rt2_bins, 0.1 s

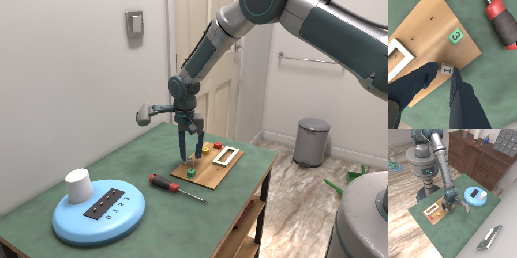R 680 9 41, -1 0 -100, 63 78 -1, 32. Base. Camera 29 568 551, 67 -61 -43, -67 -74 1

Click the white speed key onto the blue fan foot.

0 128 128 125 128 128 128 165 128 128 128
